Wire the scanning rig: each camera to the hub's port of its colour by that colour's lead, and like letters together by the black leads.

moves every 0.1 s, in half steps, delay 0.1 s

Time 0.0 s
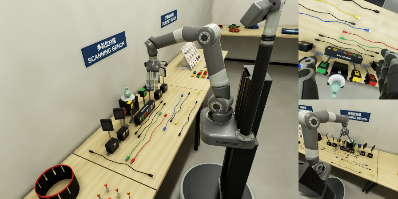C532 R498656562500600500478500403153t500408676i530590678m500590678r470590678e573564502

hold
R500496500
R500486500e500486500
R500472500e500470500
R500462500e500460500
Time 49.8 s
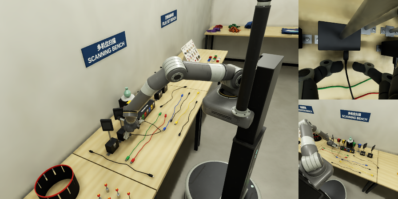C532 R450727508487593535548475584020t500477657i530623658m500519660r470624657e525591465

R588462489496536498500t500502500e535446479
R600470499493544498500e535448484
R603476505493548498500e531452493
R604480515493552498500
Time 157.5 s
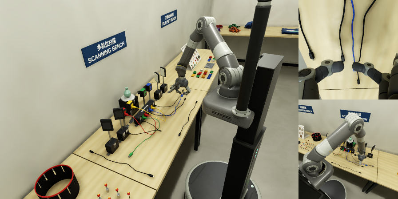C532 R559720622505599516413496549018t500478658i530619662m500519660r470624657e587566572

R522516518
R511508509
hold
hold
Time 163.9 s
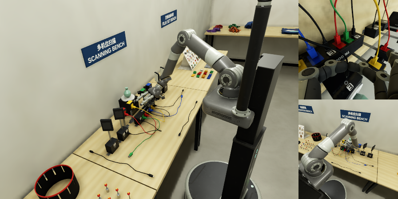C532 R474712572435564459463427443000t500486658i530601674m500508660r470596675e556582566

R454504521497500497500
R457502515497500497500t500508495i500497501m500487492
R464502512t500510494m500485490
R473504509t500511493m500483489
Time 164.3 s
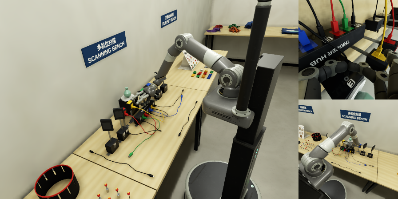C532 R465712576436564457462425445000t500486658i530595676m500508660r470596675e552588566

R480506505t500512492m500480487
R484506504t500514491m500478485
R486506505t500515491m500477484
R493504510505500506500
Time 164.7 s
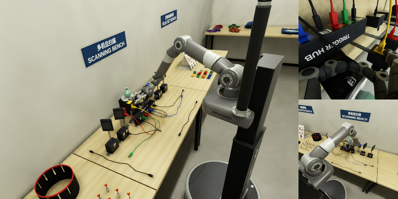C532 R461713578436564457462425445000t500486658i530595676m500507660r470597675e550591566

R499498517509496516500
R501498521508494517500
R501496521505496514500t500513492m500480486r500501500
R498498515503498509500t500511493i500503499m500483489r500503499
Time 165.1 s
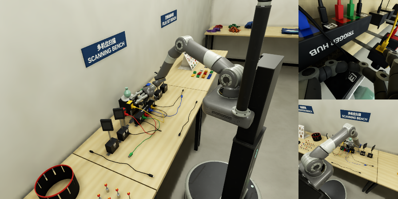C532 R461713581430559460471425440000t500487658i530595676m500507660r470595676e553593569

R497498508501498504500t500508495i500506497m500486492r500505497
Rt500506497i500508496m500490495r500508496
R499498501t500504498i500510495m500494497r500510494
Ri500511494r500511494
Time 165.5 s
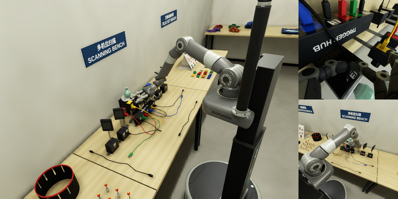C532 R461713583428557460474425439000t500486658i530601673m500507660r470601673e554594570

Rt500504498i500510494r500510494
R496498501i500508495r500508495
R486496502
R477494505i500503497r500504497
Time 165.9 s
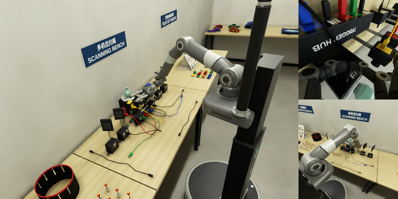C532 R461713583428557461474425439000t500486658i530614666m500507661r470613666e554594570

R470494509
R467494512
R469492510
Rt500504497i500500501m500493496r500499501
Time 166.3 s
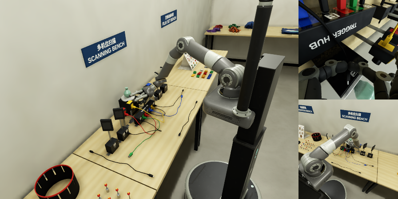C532 R459712584424555465473425440000t500487658i530615664m500507660r470616664e554595571

Rt500505497i500498502m500492495r500498501
Ri500496503m500491495r500497502
Rt500506497r500497502
Ri500495503m500490494r500498502
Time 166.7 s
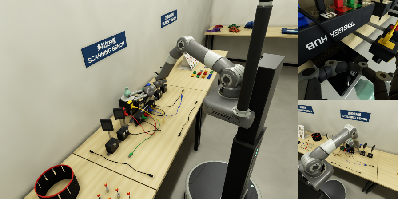C532 R458712584423555466471424442000t500487658i530616664m500507660r470613666e555594571

R480494502t500506496i500494504r500498502
R495492494t500507496m500489493r500497502
R513490485
R529492478t500508495i500495504m500487492r500498501
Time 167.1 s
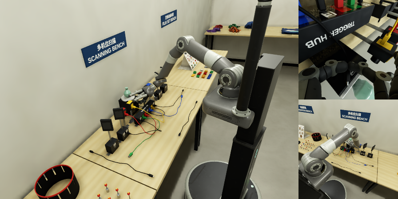C532 R459711583424555464474425440000t500487658i530612666m500507660r470610668e555593571

R542490477i500496503r500498501
R545490480i500494503m500486491r500495503
R539494483t500509495i500494504m500485491r500492504
R522496488t500507496i500492504m500489493r500492505
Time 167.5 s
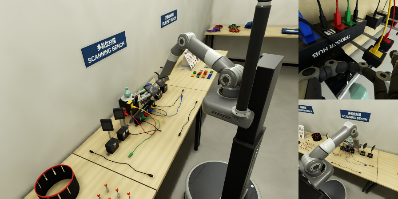C532 R467709578428557461474425439000t500487658i530606670m500507660r470606670e557588570

Ri500492504r500491504
R500500500r500493503
Ri500495502r500495502
hold
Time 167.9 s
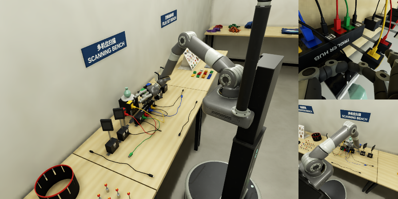C532 R469709577428557460474425439000t500487658i530598675m500507660r470596675e558586570

hold
R499500499
hold
hold
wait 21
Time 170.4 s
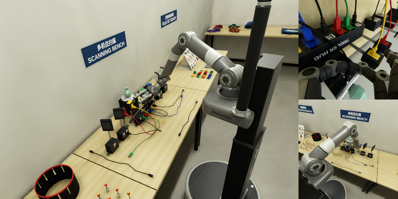C532 R469709577428557460474425439000t500487658i530596675m500507660r470595676e558586570

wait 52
R525498515502504496500
R550500530503510492500
R571502538506520486500
R584510537508530479500
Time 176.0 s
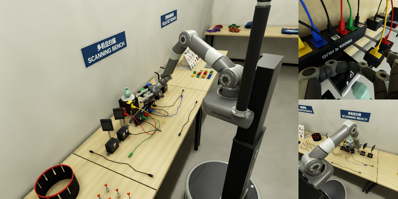C532 R474709581429560463470426439000t500487658i530596675m500507660r470595676e560583570

R582512530507534475500i500499501m500487492
R578514523505534473500t500509495m500485491
R573514520501534472500t500510494m500483489
R570514517498536472500t500512493m500481487
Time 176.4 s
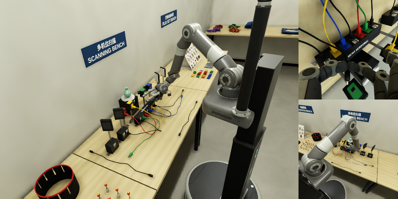C532 R493712588434573484443437447000t500487658i530595676m500507660r470595676e564572565

R566514512495538472500t500514491m500479485
R565516511493538471500t500515490m500477483
R565516511488538473500
R563516509485538473500
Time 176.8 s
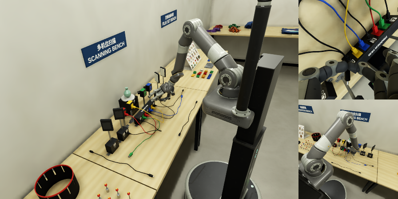C532 R508715592448585498419450470000t500488658i530595676m500507661r470595676e564566560

R565516508482540475500
R563516506481542477500
R566518507478542479500
R566520507475542482500
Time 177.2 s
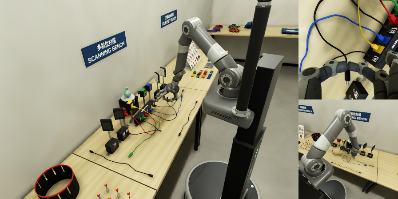C532 R523719594464593499407464503000t500488658i530595676m500507661r470595676e561564556

R571522505474542484500
R575522504472544485500
R579524503471546489500
R583528501469546493500
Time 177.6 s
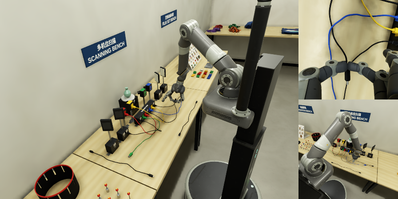C532 R539724595474596490410480540000t500488658i530595676m500507661r470595676e558568558

R582530503472542496500t500514492m500478485
R575530501477534499500t500511493i500502499m500481488r500502500
R557528499486522500500t500509494i500505498m500484490r500504498
R534524498494510500500t500507496i500506497m500488493r500505498
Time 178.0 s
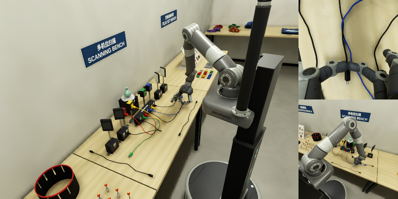C532 R557730595473594479427494569000t500488658i530595676m500507661r470596676e565576569

R516512499t500505497i500505497m500491495r500505497
R504504499t500504498i500506496m500493496r500507497
Ri500507496r500506497
R500500500t500505497i500507497m500492495r500505497
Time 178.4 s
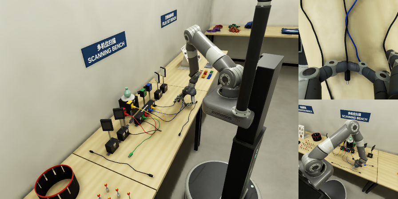C532 R562734594471593478431496572000t500487659i530601673m500507661r470603673e567579572

Ri500503499m500491495r500501499
Rt500506496i500498501m500490494r500499501
R500506500r500496502
R500520500t500507496i500496502m500489493r500495502
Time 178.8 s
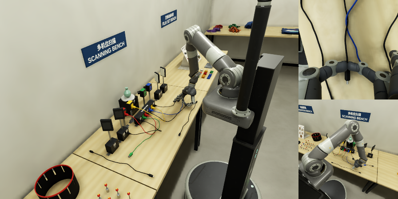C532 R562734594472593478430496572000t500487659i530606671m500507661r470606671e567579572

R500526500t500506496i500498501m500490493r500498501
R499520499t500500498i500506496m500499496r500503498
Rt500491499i500515490m500511498r500507495
Rt500487501i500516489m500516499r500511492
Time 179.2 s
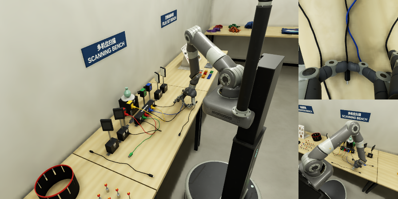C532 R562736594470593480430493571000t500487658i530607670m500508660r470611667e568580573

Rt500488501i500513490m500515501r500512491
Rt500493500i500509493r500510492
Rt500496501r500507494
Rt500497500r500502498
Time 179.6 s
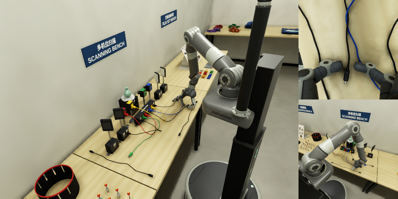C532 R562737595471593478431495572024t500476658i530624657m500523660r470625657e567582574

Rr500500501
hold
R500492500t500500501
R500472500t500501500
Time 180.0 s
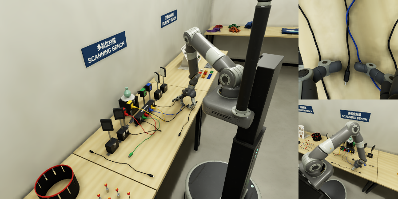C532 R562737594472593477430496572027t500474658i530625657m500524660r470626656e567582574

R500452500t500502500m500499500
R501436499t500504498i500499501m500495498r500499501
R500440500t500502500i500499500m500498500r500500499
R500468500t500502499m500496499
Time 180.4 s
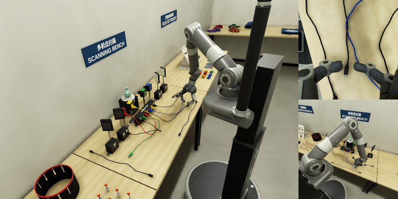C532 R562726594472593478431496572022t500476657i530625657m500521659r470624658e567574569

Rt500507497i500497502m500489495r500498502
Rt500499500i500503497m500500501r500504497
Rt500504499i500503497m500493498r500503498
R500506500503502497500t500498502i500507494m500503503r500504496
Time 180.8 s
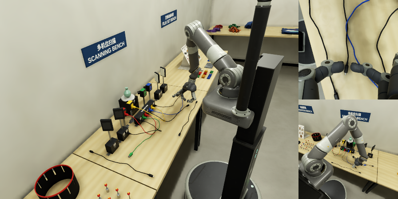C532 R562724594472593477430496572015t500479656i530618663m500516658r470621660e567571567

R499522501512504486500t500500502m500503502
R496532501522508477500t500500501i500504497
R496528498531512466500i500503497
R499520499537512460500e420496426
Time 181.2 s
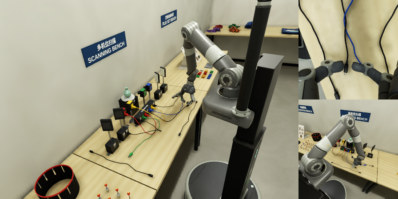C532 R562729595483598490434496575017t500479658i530623659m500518660r470624657e562572563

R497516497535510462500e427504431
R499516499530510464500e420520429
R499518501524508470500
R496526501519506477500
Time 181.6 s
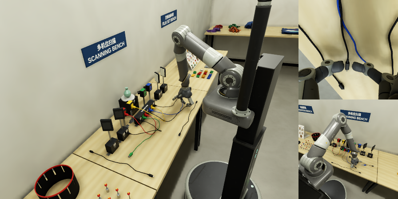C532 R562733595510599513439496579017t500479658i530624657m500519660r470624657e545574549

R496528498513504485500
R500524500
R501516501t500505500m500495500
hold
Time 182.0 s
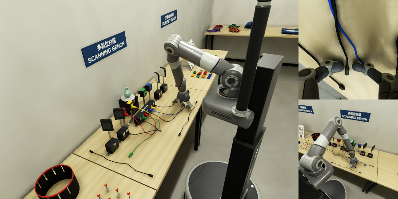C532 R562738595519596520441496581016t500479657i530624657m500519660r470624657e532584539

Rm500495500
Rt500503501m500495500
Rm500495500
Rt500503501m500495500
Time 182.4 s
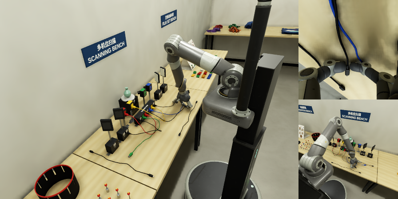C532 R562738595519596520441496580005t500484657i530624657m500512660r470624657e532584539

Rt500503501m500495500
Rt500503501m500495500
Rt500501500m500497499
Rt500506497i500495504m500488493r500495504
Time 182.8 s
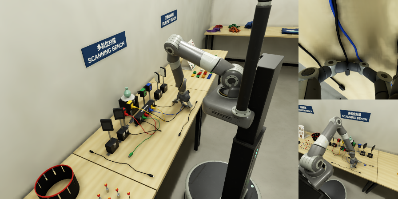C532 R562738595519596520441495580000t500486658i530624657m500508661r470624657e532584539

Rt500512493i500493506m500480487r500493506
Rt500514492i500492506m500477484r500492506
R500500500i500492506r500492506
R501494499i500492506r500492506
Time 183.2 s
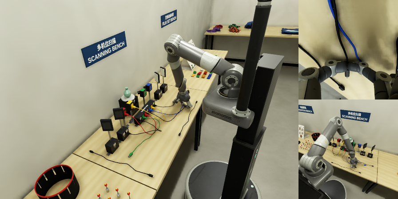C532 R562738596519596520441495580000t500487657i530621660m500507660r470617663e533584539

R501484499t500512493i500492506m500481487r500492505
R501472499t500510495i500492506m500484490r500492505
R500472500t500507496i500492505m500487492r500492505
R500486500t500505498i500492505m500491495r500493504
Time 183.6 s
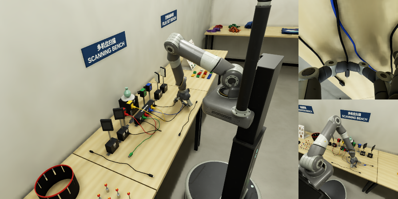C532 R562734595519596520441495580000t500487658i530612667m500508660r470607669e532581537

Rt500503499i500492505m500494497r500496503
Ri500498501r500502499
Rt500504498i500502499m500493496r500504498
R495490491i500504498m500494497r500505497
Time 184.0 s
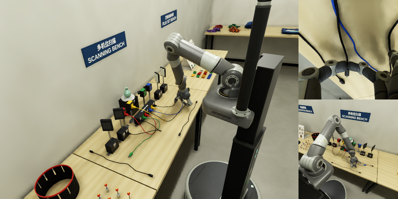C532 R562733596519596520441495580000t500486658i530604671m500508661r470604672e532581535

R489468477i500504498m500494496r500505497
R480450458
R472440438i500502499
R467440427i500502498m500493496r500502499
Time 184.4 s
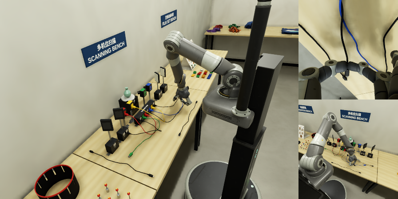C532 R559725589519596520441495580000t500486658i530609669m500508661r470609669e531576527

R462446418i500503498m500494497r500503498e500464383
R458452416501496499500i500503498r500503498e510466384
R450454420504488502500i500504498r500503498e521466388
R442456426505480506500i500503498r500503498e532462396
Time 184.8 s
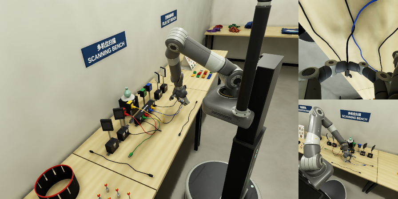C532 R550712571518596522439494579000t500486658i530613666m500508661r470612667e532567502

R433458431508470509500r500503498e544456412
R427454442510462510500i500502498e556450431
R422448455511458512500e565444458
R426440468509456516500e577434489
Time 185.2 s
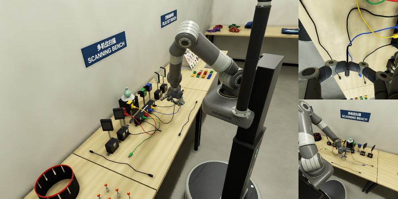C532 R534702557504595531422484560000t500486658i530615664m500508661r470615665e542556482

R433428481509452519500e590426517
R445426491508456517500e595428543
R463440499504464516500e583440559
R474452505501472513500e574454565
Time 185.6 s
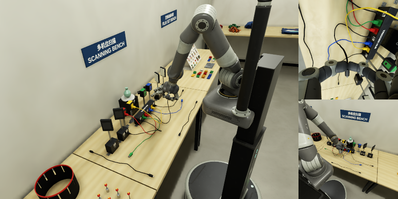C532 R520687553481592535410470530000t500486658i530617663m500508661r470615665e561541484

R474450505502470511500
R481456506502476511500
R486474502501484507500
R487484504498490504500
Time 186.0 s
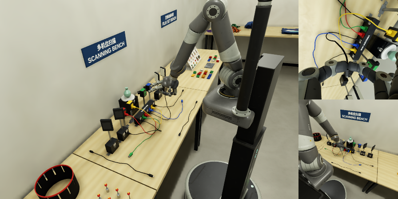C532 R515677554467589531408462512000t500486658i530617663m500508661r470615665e577533498

R489488502498492504500r500501499
R493488504498492504500
R493488504498492504500i500499501r500499500
R489486502501492504500i500498501
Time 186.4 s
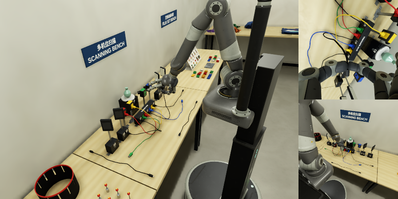C532 R513675555463588528409460506000t500486658i530617663m500508661r470616664e582531504

R490486504501492504500i500497502r500498501
R491488503498492504500i500497502r500498502
R491486505498492504500
R490486504498492504500
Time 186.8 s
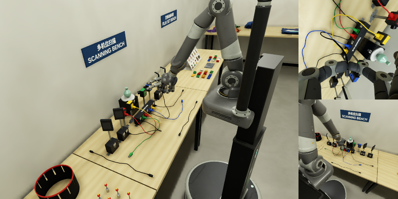C532 R511672555459587526410457500000t500486658i530613666m500508661r470614666e587530509

R491488503498492504500i500499501r500498501
R491486503501492504500i500499501
R491490505500492503500
R488498505500490503500
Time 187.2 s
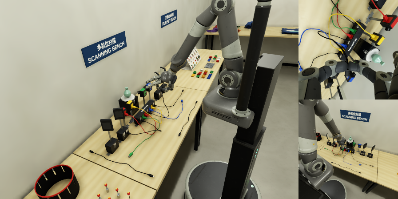C532 R508669556455586524411455495000t500486658i530612667m500508661r470611667e591530513

R484500507498490504500
R483498508498492504500
R486500508498492504500
R484500504498490504500
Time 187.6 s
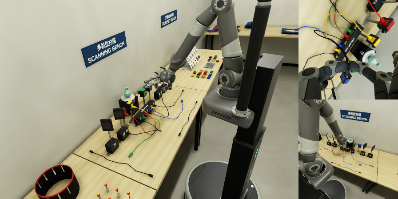C532 R505669558451585520413453489000t500486658i530612667m500508661r470611667e593531520

R486500508500492506500
R487502507500492506500
R486500505498492504500
R484500507498492504500
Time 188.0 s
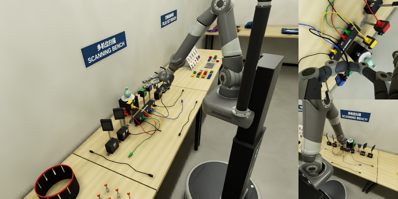C532 R502670559447583516415450483000t500486658i530612667m500508661r470611667e596533530

R484502507498490504500
R487502507498490504500
R486504508498490504500
R478520509498484507500
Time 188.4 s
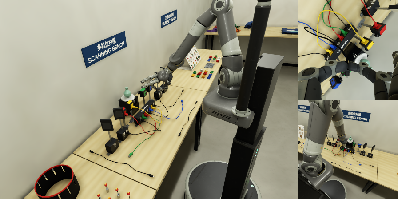C532 R499670560444582511418447478000t500486658i530612667m500508661r470611667e598536537

R471538513495476510500
R468544519495474513500
R471546516495472513500r500501500
R473552512494470511500i500501499m500493496r500502499
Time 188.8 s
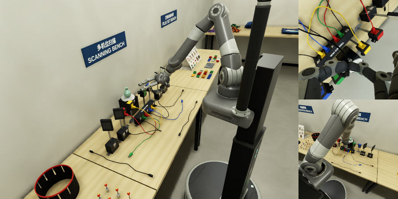C532 R492678563437578498427441465000t500486658i530612667m500508661r470611667e601548558

R473558512492470512500
R473568515491470511500t500505497m500492495e495600576
R470582517490466512500m500491495r500499500e468602563
R463590516490464512500t500506497i500499501m500490494
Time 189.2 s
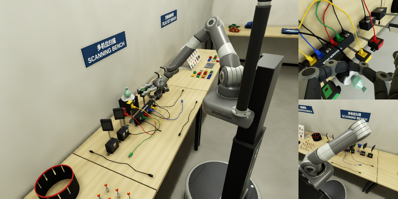C532 R486692566434572478443433453000t500486658i530613666m500508661r470613666e603570578

R463586519490468510500r500499501e441594536
R468570519493476507500t500507496i500498501m500489493r500499501e436570516
R474548513497488503500e446542504
R478530509500496500500i500498501m500487492r500497502e460524499
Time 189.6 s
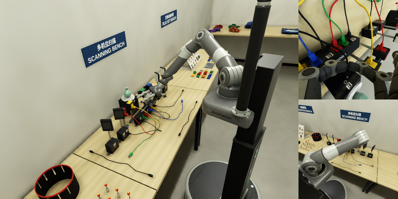C532 R478709569436565459459426447000t500487658i530611667m500508661r470612667e590590586

R488512505t500508495i500497502r500496502e479510498
R499502501500500500500i500494504r500493504e496500498
Rt500507496i500492505m500488493r500492505e500500500
Ri500492505r500492504
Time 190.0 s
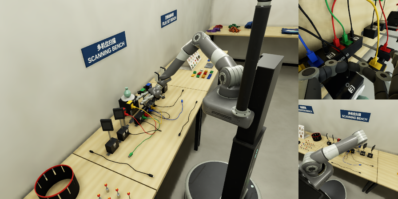C532 R476712570437565458459426447000t500487658i530607670m500508661r470606670e584594586

R503500503504500499500i500492504r500492504
R512498510513498491500i500494503r500493503
R519498518519494482500i500495502
R519498520522494480500t500508495m500486491
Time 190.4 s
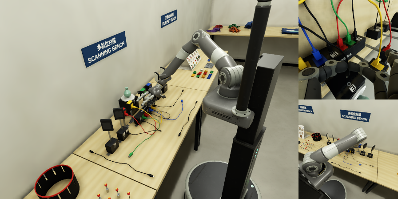C532 R478712572440570461457431442000t500487658i530598675m500508661r470597675e583590584

R518500522522494480500t500510494i500498501m500484490e441440446
R518498525523494481500t500511493m500482488r500499501e437444438
R515498525525494480500t500513492i500499501m500480486
R513500523523494478500m500479486
